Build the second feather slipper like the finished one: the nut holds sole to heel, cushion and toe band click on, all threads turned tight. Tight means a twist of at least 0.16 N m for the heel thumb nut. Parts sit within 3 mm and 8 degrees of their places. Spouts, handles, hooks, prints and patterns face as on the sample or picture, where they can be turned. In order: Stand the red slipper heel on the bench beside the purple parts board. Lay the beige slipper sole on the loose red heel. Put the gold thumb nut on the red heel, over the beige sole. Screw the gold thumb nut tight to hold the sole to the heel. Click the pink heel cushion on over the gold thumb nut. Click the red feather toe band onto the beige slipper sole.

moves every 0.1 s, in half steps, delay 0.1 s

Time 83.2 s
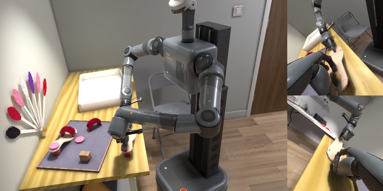C530 R465713515497593465491464407000t535577594i530610620m506540565r487538559e473640634 L466696461500600500506500400010t517473608i525438609m506455563r486458557e554639422

Ri499492503 L505496506500602500500e419490531
L504496505498596499500t501493497i499506496e426486532
L500496503498562499500t501497499i500503499
Ri500493503 Lt500501500i500499500
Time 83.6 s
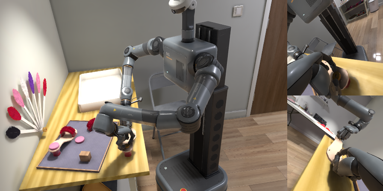C530 R465713515497593464491464407000t535577594i529609621m506540565r487538559e473640634 L467696462500600500439500421010t517473608i525438609m506455563r486457557e537638428

hold
R499508502 L500498500498496499500t499502500i500497500
Ri500494502 L498500499498462499500t499503500i500497500
L494502498500422500500t500506500i501493500m500500501r500500501
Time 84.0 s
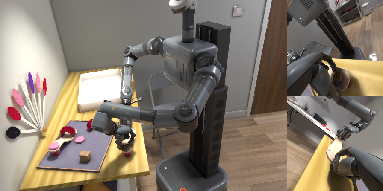C530 R465712515497593464491464407000t535577594i529609621m506540565r487538559e473640634 L467695463500600500439500421012t517474608i526436609m506455563r486457557e534638429

L496502495499402502500t501507500i501491500m500501505r500501505
L499500492499396502500t501505500m500500506r500503506e587498465
R499508502 L496500492500396500500m500500506r500502507
R498508503i500495501 L495502494499398502500m500500506r500501505
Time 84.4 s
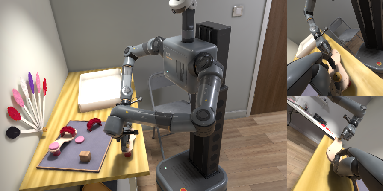C530 R465712515497593465491464407000t535577594i529609621m506540565r487538559e473640634 L466695462500600499508499400023t517481608i526427609m506456568r487460561e549639423

L495504494499398502500m500500505r500500504
Ri500496501 L499502492499398502500m500500504
L502502494499400502500e568512499
Ri500495502 L501502496499402504500e555542514
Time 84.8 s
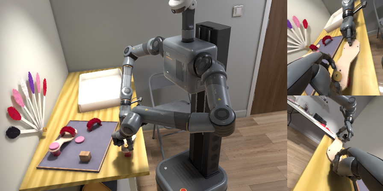C530 R465713515497594465491465407000t535577594i529609621m506540565r487538559e473640634 L466695460502600499575498434024t517481608i526426609m506456574r487460566e566636419

L500502497499402504500
R499508502i500495502 L501500496498400503500
L504500495496398502500
Ri500496502 L504500495498396503500t500498500i500502500
